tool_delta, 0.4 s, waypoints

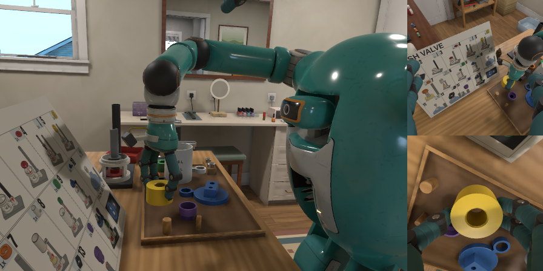R -82 258 577, 0 100 0, -65 0 76, 47, tips 0 -32 145, 12 32 146, -12 32 146. L 3 -93 364, -77 56 32, 41 4 91, 126, tips 0 75 145, 12 -74 147, -12 -74 147. Base. Camera 333, 1 23 97, 100 -5 0

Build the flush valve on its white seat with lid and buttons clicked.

R499534362500500494485t500518496i500485497m500486497 L500500500 B500500500
